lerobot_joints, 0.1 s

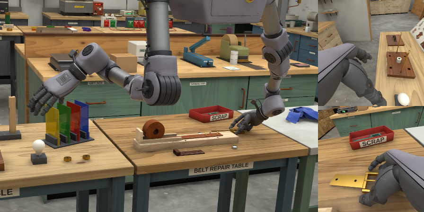R joints 2 37 30 128 -40 -52, 332 -519 11, 31 58 -76, 84 -54 -7, 44, tips 15 6 125, 24 86 126, 5 44 74, -11 40 66, -27 38 59. L joints -23 6 119 -38 -80 115, 329 412 248, 48 9 -87, 17 -98 0, 96, tips 15 12 123, 26 -105 124, 5 -106 125, -16 -106 122, -40 -102 103. Torso joints 723. Base. Camera -1118 1114 682, 75 -61 -26, -62 -78 6
{"right_j1.pos": 2.1, "right_j2.pos": 36.9, "right_j3.pos": 30.4, "right_j4.pos": 127.6, "right_j5.pos": -40.2, "right_j6.pos": -52.3, "right_grip.pos": 46, "right_thumb_x.pos": 14.9, "right_thumb_y.pos": 6.3, "right_thumb_z.pos": 124.7, "right_index_x.pos": 24.1, "right_index_y.pos": 86.5, "right_index_z.pos": 125.9, "right_middle_x.pos": 5.0, "right_middle_y.pos": 43.6, "right_middle_z.pos": 73.9, "right_ring_x.pos": -11.3, "right_ring_y.pos": 40.4, "right_ring_z.pos": 66.0, "right_little_x.pos": -27.1, "right_little_y.pos": 37.6, "right_little_z.pos": 59.2, "left_j1.pos": -23.4, "left_j2.pos": 5.6, "left_j3.pos": 118.9, "left_j4.pos": -38.2, "left_j5.pos": -79.6, "left_j6.pos": 114.6, "left_grip.pos": 100, "left_thumb_x.pos": 15.0, "left_thumb_y.pos": 12.0, "left_thumb_z.pos": 123.1, "left_index_x.pos": 25.9, "left_index_y.pos": -105.4, "left_index_z.pos": 124.4, "left_middle_x.pos": 5.0, "left_middle_y.pos": -106.2, "left_middle_z.pos": 125.3, "left_ring_x.pos": -16.1, "left_ring_y.pos": -106.4, "left_ring_z.pos": 121.7, "left_little_x.pos": -39.7, "left_little_y.pos": -102.0, "left_little_z.pos": 103.2, "t1.pos": 722.7, "forward.pos": 0.0, "left.pos": 0.0, "turn_left.pos": 0.0}

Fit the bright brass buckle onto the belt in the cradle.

{"right_j1.pos": 2.3, "right_j2.pos": 36.9, "right_j3.pos": 29.8, "right_j4.pos": 127.5, "right_j5.pos": -40.4, "right_j6.pos": -52.6, "right_grip.pos": 46, "right_thumb_x.pos": 15.2, "right_thumb_y.pos": 5.7, "right_thumb_z.pos": 124.8, "right_index_x.pos": 23.5, "right_index_y.pos": 87.2, "right_index_z.pos": 125.8, "right_middle_x.pos": 5.0, "right_middle_y.pos": 43.6, "right_middle_z.pos": 74.0, "right_ring_x.pos": -11.4, "right_ring_y.pos": 40.5, "right_ring_z.pos": 65.4, "right_little_x.pos": -27.3, "right_little_y.pos": 37.8, "right_little_z.pos": 59.0, "left_j1.pos": -23.4, "left_j2.pos": 5.6, "left_j3.pos": 118.9, "left_j4.pos": -38.1, "left_j5.pos": -79.6, "left_j6.pos": 114.6, "left_grip.pos": 100, "left_thumb_x.pos": 15.0, "left_thumb_y.pos": 11.9, "left_thumb_z.pos": 123.1, "left_index_x.pos": 25.9, "left_index_y.pos": -105.4, "left_index_z.pos": 124.4, "left_middle_x.pos": 5.0, "left_middle_y.pos": -106.2, "left_middle_z.pos": 125.3, "left_ring_x.pos": -16.1, "left_ring_y.pos": -106.4, "left_ring_z.pos": 121.7, "left_little_x.pos": -39.7, "left_little_y.pos": -102.0, "left_little_z.pos": 103.2, "t1.pos": 722.6, "forward.pos": 0.0, "left.pos": 0.0, "turn_left.pos": 0.0}
